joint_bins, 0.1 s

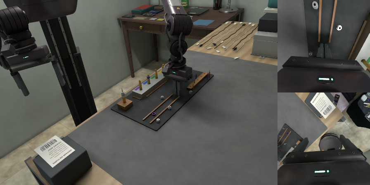R joints 10 -4 -24 113 2 -114 32, 460 -53 220, 16 7 -99, -16 -98 -10, 110. L joints 45 66 -75 79 -61 -12 -142, 422 434 18, 0 0 -100, -86 -50 0, 3. Torso joints 835. Base. Camera 1133 91 539, -82 20 -54, 31 94 -13

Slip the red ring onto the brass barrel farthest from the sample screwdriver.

128 128 128 128 128 128 128 255 128 128 128 128 128 128 128 53 128 128 128 128
